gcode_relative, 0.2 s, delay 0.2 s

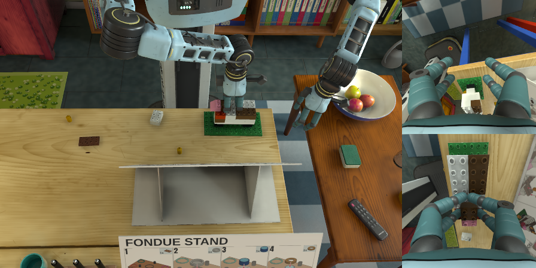R 353 51 108, 1 2 -100, 97 -23 0, 0, tips 19 -10 126, 19 5 123, -19 21 130, -19 -21 130. L 427 265 81, -9 -19 -98, 91 -42 0, 55, tips 18 35 131, 19 -36 131, -19 -36 131, -19 35 131. Base. Camera 1024 -238 1001, -54 16 -83, 23 97 4

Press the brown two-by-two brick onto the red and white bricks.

T1 G91 G1 X-0.6 Y0.9 Z5.0
T1 M100 (thumb) 0.0 19.5 -9.6
T1 M100 (index) 0.0 -27.3 -16.4
T1 M100 (middle) 0.0 -25.4 -18.0
T1 M100 (ring) 0.0 24.6 -18.0
T2 G91 G1 X0.0 Y0.0 Z0.0 A0.0 B0.0 C0.0 S55.6
